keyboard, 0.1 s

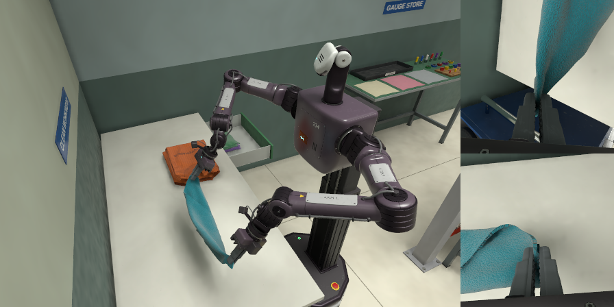R -192 849 968, -59 77 -25, -39 0 92, 5. L -18 850 547, -59 77 -24, 68 63 38, 5. Base. Camera 1921, -2 60 80, 100 3 0

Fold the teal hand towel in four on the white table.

R> d9 f9 w4 x1 L> d10 f9 w4 x1
